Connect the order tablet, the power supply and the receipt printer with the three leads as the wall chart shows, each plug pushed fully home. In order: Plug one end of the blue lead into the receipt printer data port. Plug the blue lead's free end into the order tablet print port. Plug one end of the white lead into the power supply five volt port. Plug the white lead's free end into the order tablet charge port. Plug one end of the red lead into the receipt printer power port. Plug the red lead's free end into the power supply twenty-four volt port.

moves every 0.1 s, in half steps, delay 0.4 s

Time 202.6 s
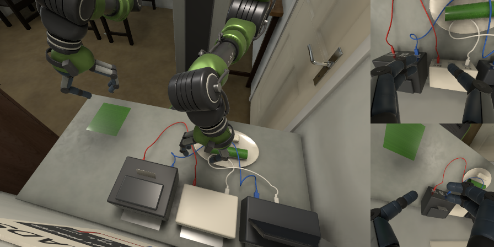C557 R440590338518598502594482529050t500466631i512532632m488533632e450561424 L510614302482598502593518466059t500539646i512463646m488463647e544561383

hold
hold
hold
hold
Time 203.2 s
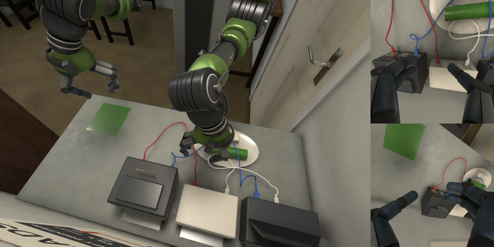C557 R440590338518598502594482529050t500466631i512532632m488533632e450561424 L510614302482598502592518466059t500539646i512463646m488463647e544561383

done
